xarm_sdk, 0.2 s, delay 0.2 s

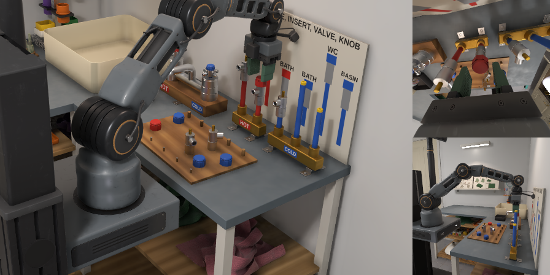R 628 139 962, 1 1 -100, 1 -100 -1, 44. Base. Camera -546 -1057 1667, 56 67 -48, 79 -62 5
arm.set_servo_cartesian([627.8, 138.8, 962.0, -179.6, -0.5, 0.7])
arm.set_gripper_position(395)
base.move(0.0, 0.0, 0.0)

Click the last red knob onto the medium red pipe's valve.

arm.set_servo_cartesian([546.4, 154.1, 968.7, -179.6, -3.1, 4.0])
arm.set_gripper_position(411)
